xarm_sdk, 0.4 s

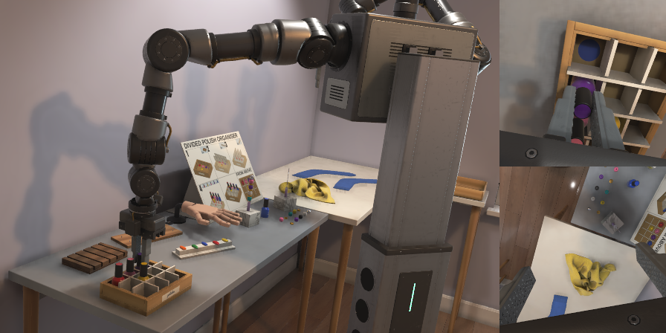R 516 -82 507, 0 0 -100, 26 97 0, 110. L 53 671 73, 1 -2 -100, -77 -64 0, 17. Base. Camera -1186 908 628, 90 -37 -23, -35 -93 10
right.set_servo_cartesian([515.6, -81.9, 507.1, 179.8, -0.2, 165.1])
right.set_gripper_position(850)
left.set_servo_cartesian([52.7, 670.7, 72.6, 179.8, -1.5, -50.2])
left.set_gripper_position(133)
base.move(0.0, 0.0, 0.0)

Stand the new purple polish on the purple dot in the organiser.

right.set_servo_cartesian([515.7, -82.0, 507.0, 179.8, -0.2, 165.1])
left.set_servo_cartesian([52.8, 670.8, 71.6, 179.8, -1.5, -50.2])
left.set_gripper_position(226)
